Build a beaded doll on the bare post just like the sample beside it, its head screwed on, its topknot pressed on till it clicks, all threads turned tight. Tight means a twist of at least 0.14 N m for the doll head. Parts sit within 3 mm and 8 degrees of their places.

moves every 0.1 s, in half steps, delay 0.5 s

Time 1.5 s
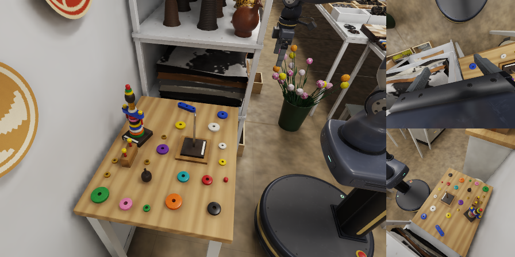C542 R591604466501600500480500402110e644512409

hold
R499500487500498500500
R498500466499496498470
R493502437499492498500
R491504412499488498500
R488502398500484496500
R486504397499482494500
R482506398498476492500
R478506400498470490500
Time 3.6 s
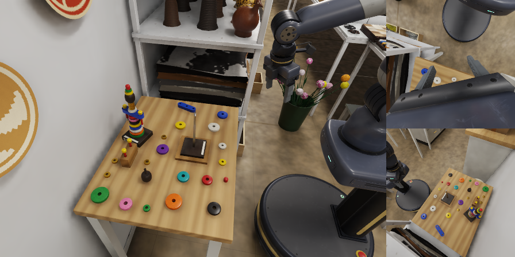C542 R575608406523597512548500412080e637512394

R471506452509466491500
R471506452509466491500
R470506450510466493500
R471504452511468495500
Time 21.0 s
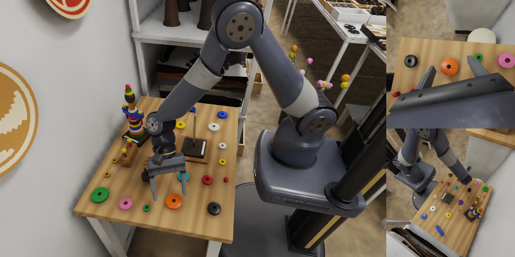C542 R487657339510582444402500482080e524536374

R500498504492538502500
R501498506495536502500
R500498504493536503500
R499498503493536503500
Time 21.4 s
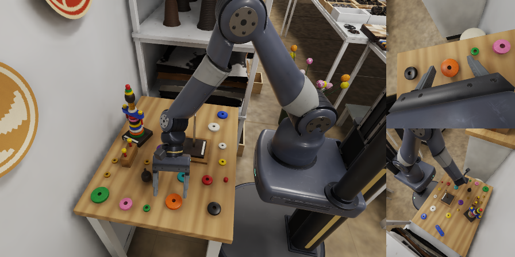C542 R486657340491578438401500514080e527534376

R498498505493534503500
R500496504496522502500
hold
hold
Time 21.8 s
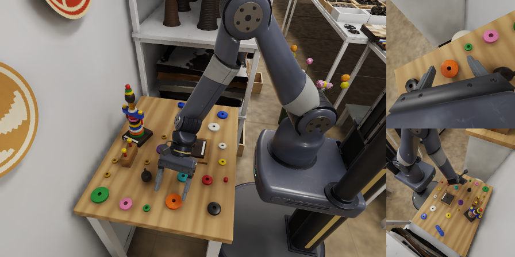C542 R486657341473574439409500541080e528532376

hold
R501498502497514503500
R500498504495526504500
R502500505497520503500
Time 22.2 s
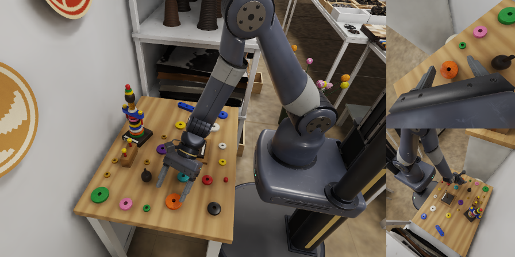C542 R486656341462573443417501556080e529532375

hold
hold
R500498500
R496498500
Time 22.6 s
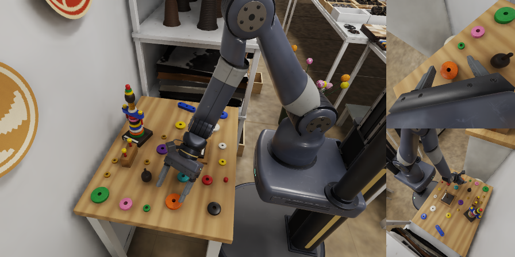C542 R486656342455571445423500564080e529532374

R479496497
R459492492499500498500
R430488486
R409488484
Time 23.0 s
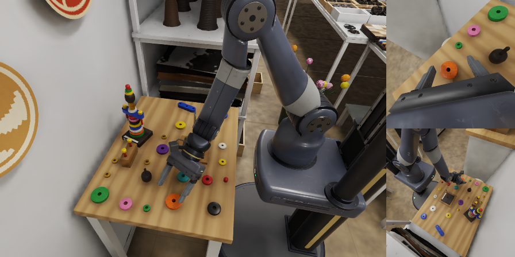C542 R486656342453570447425500566080e529532374

R398488487
R395490495
R396494508
R398500522
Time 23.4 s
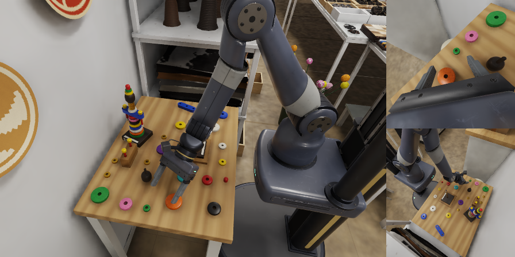C542 R476655340454571446425501566080e528533373

R403506538
R413510544
R432510544
R457508535
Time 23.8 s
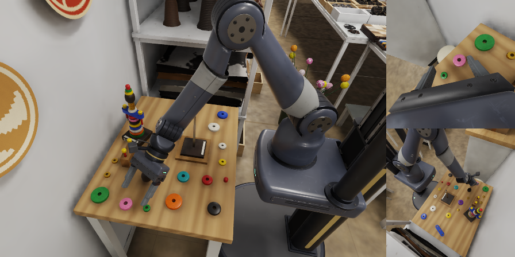C542 R456654338454571447425501566080e524537372

R481504520
R496500506
hold
hold
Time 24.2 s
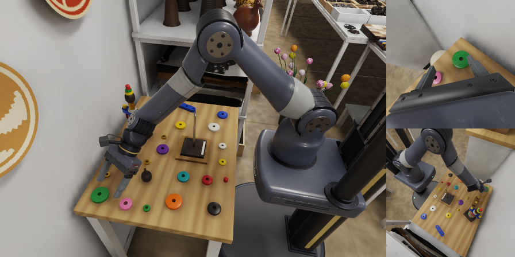C542 R434656347454571446425501566080e514548378

hold
hold
R502498499500498500500
R502496499
hold
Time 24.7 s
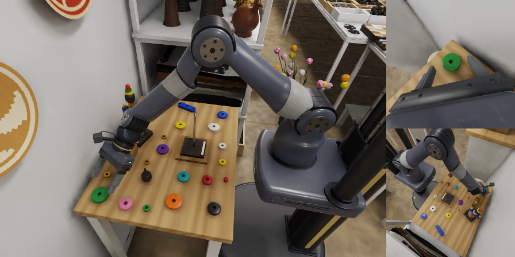C542 R431657350454571447425501566080e513550379

hold
hold
R497508493
R488520483500500500492
R486528480
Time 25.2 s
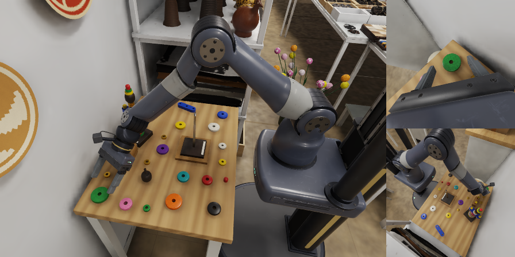C542 R431657349454571446424501565080e513550379

R487528482
R492526488
R496520495
R500512500
hold
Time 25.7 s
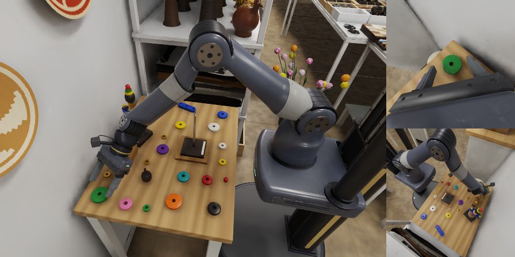C542 R429661347454571446424501565072e510554377

hold
R503498501500502500473
hold
hold
